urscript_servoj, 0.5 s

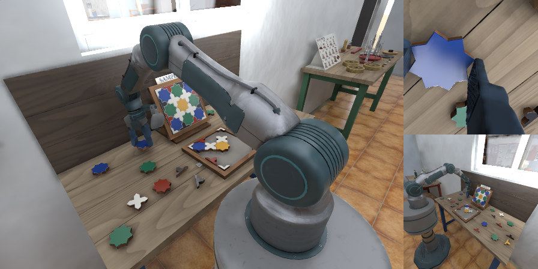R joints -20 63 66 -6 61 -118, 657 198 51, -13 -15 -98, -61 -77 19, 65. Torso joints 245. Base. Camera -172 272 611, 78 -31 -55, -40 -92 -4
servoj([-0.3431, 1.0929, 1.1600, -0.1129, 1.0567, -2.0622])
rq_move(72)
set_torso([0.245])
set_base([0.000, 0.000, 0.0000])

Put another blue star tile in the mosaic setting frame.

servoj([-0.2199, 0.9002, 1.5000, -0.1439, 0.9052, -2.1059])
rq_move(98)
set_base([0.000, 0.000, 0.0001])
